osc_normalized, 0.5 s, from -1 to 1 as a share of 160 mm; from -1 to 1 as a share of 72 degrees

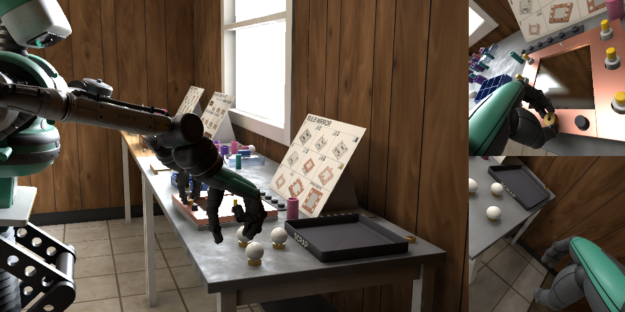R 439 -368 913, 0 0 -100, 99 17 0, 43, tips 15 18 124, 24 76 126, 6 76 125, -10 40 66, -21 39 60. L 480 223 815, 0 -1 -100, -81 -58 0, 16, tips 15 -30 124, 23 -61 125, 5 -61 125, -10 -43 56, -22 -42 51. Base. Camera 189 -1207 1222, 28 94 -19, 96 -29 -1

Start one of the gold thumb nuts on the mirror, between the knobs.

[0.000, 0.000, 0.000, 0.000, 0.000, 0.000, 0.10, 0.000, 0.000, 0.000, 0.000, 0.000, 0.000, 0.000, 0.000, 0.000, 0.000, 0.000, 0.000, 0.000, 0.000, 0.000, -0.005, -0.006, -0.004, 0.006, -0.002, -0.724, 0.98, 0.000, 0.000, 0.000, 0.000, 0.000, 0.000, 0.006, -0.009, 0.007, 0.000, 0.000, 0.000, 0.000, 0.000, 0.000, 0.000, 0.000, 0.000]
